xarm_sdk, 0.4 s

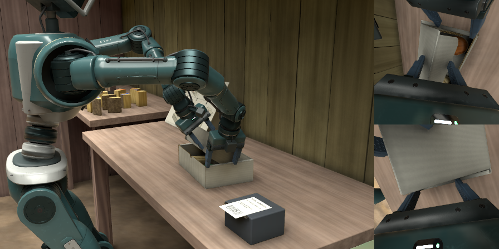R 513 -162 91, 1 38 -93, 100 -7 -1, 88. L 502 -78 148, 58 -1 -82, -82 2 -58, 57. Base. Camera -62 -1282 543, 36 90 -25, 93 -38 -1
right.set_servo_cartesian([512.7, -162.1, 91.3, -179.1, -22.2, 85.8])
right.set_gripper_position(683)
left.set_servo_cartesian([501.5, -77.9, 148.4, -144.7, -0.1, -91.2])
left.set_gripper_position(442)
base.move(0.0, 0.0, 0.0)

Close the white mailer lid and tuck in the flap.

right.set_servo_cartesian([509.0, -164.1, 72.4, -179.5, -21.0, 86.1])
left.set_servo_cartesian([502.0, -73.5, 131.4, -146.0, -0.2, -91.8])
left.set_gripper_position(440)
